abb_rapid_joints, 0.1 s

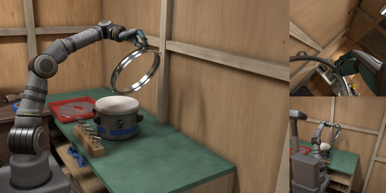R joints -54 24 -51 58 -63 87 73, 503 -50 435, 19 -70 -69, 18 -67 72, 0, tips 12 34 105, 19 44 104, 5 44 105. Torso joints 418. Base. Camera -92 -998 618, 51 80 -32, 85 -53 2
MoveAbsJ [-53.8,23.5,-51.2,57.6,-63.4,87.4,73.2], vmax, fine, tool0;
g_MoveTo 0.0;
Set_thumb [12.3,34.2,104.9];
Set_index [19.3,43.9,104.5];
Set_middle [4.9,43.9,105.4];
Set_torso [418.2];
Set_base [0.0,0.0,0.0];

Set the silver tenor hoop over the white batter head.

MoveAbsJ [-65.2,18.5,-49.1,59.0,-67.9,89.9,72.0], vmax, fine, tool0;
Set_thumb [17.7,69.0,84.7];
Set_index [16.0,28.8,96.6];
Set_middle [3.8,27.6,95.5];
